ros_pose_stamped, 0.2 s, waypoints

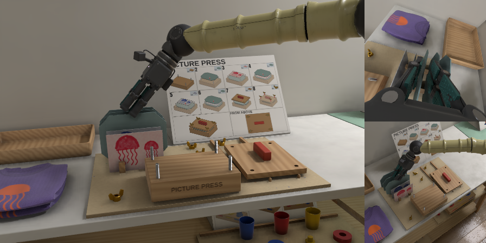R 943 213 171, 6 66 -75, 100 -9 0, 22. Base. Camera -13 318 376, 93 -25 -26, -26 -96 -4
pose: {position: {x: 0.9426, y: 0.2134, z: 0.1707}, orientation: {x: -0.689, y: -0.632, z: -0.261, w: 0.241}}
gripper: {position: 0.0222}
base: {forward: 0.0000, left: 0.0000, turn_left: 0.000}

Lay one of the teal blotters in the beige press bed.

pose: {position: {x: 0.9431, y: 0.2200, z: 0.1624}, orientation: {x: -0.689, y: -0.631, z: -0.263, w: 0.240}}
base: {forward: -0.0001, left: 0.0000, turn_left: 0.000}
